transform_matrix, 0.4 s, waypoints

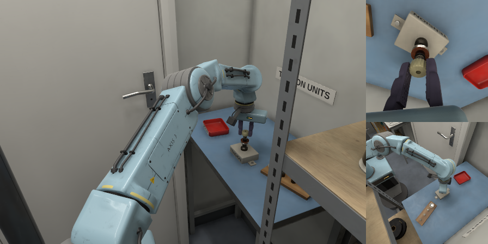R 585 456 103, -1 0 -100, -73 68 0, 23. Camera 127 -249 609, 28 83 -49, 94 -35 -5
matrix: -0.683 -0.731 -0.006 0.585 -0.731 0.683 -0.002 0.456 0.006 0.003 -1.000 0.103; gripper: 0.023

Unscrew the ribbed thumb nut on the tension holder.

matrix: 0.153 -0.988 -0.010 0.583 -0.988 -0.153 -0.001 0.447 0.000 0.010 -1.000 0.104; gripper: 0.000
